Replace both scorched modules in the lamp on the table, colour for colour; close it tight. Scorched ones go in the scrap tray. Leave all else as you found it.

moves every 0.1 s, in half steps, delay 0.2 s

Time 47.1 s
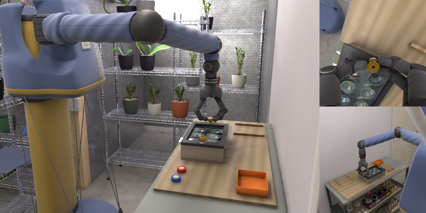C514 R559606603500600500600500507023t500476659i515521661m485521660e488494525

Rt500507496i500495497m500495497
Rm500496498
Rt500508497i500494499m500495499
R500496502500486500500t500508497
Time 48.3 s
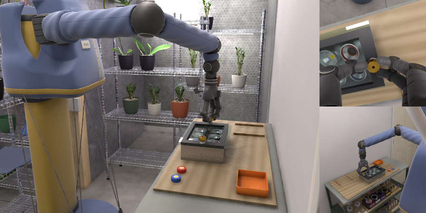C514 R559606602500600500540499591017t500478658i515517659m485519659e489486527

R499496506498402500500
R499496506500404500500e505470513
R499496506500402502500
R499496506500402500500
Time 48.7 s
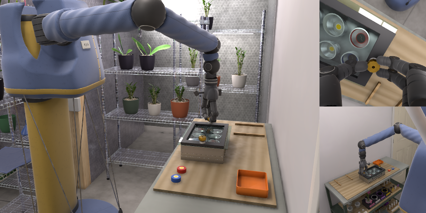C514 R559606602500600501469500595017t500478658i515517659m485519658e489479528

R497496507500402500500e505474515
R497496507498402500500
R497498507498402500500e510470524
R497496507500400500500
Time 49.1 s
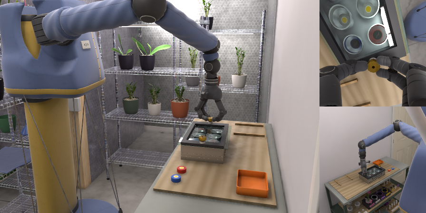C514 R560606602500600500413500550017t500478658i515517659m485518658e490473532

R495496507500400500500e507470523
R495498507500398500500
R495498505500398500500
R495496505498398500500e507464529
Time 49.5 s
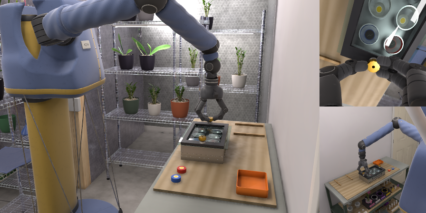C514 R560606602500600500403500477017t500479658i515518659m485518658e491465536

R495498505498398500500
R495496505500398500500
R495498503500398500500e505464530
R495498503500398500500
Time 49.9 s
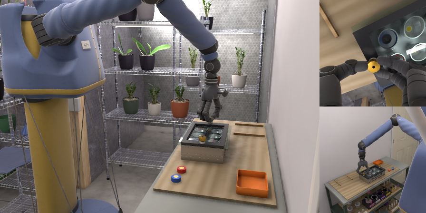C514 R560606603500600500446500416017t500479658i515518659m485519658e492457542

R497498503500398500500
R496498501500398500500
R496498501500398500500
R498498500498414500500e506472538
